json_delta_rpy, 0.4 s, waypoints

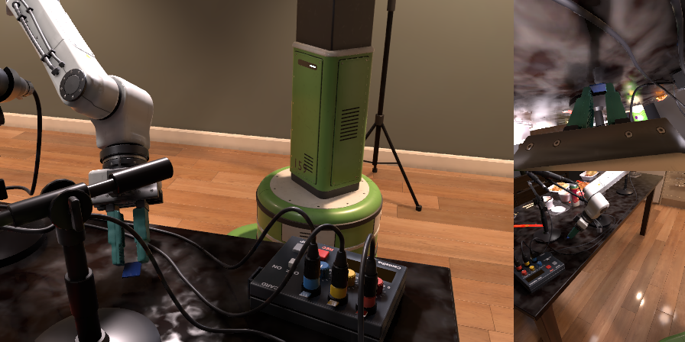R 664 541 43, 21 62 -76, -91 41 8, 23. Camera 797 1132 436, -45 -79 -42, -87 49 0

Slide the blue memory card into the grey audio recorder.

{"arm": {"position": {"x": -16.0, "y": 11.2, "z": 25.9}, "rotation": {"roll": -3.1, "pitch": 15.2, "yaw": -19.4}, "grip": 0.00}}
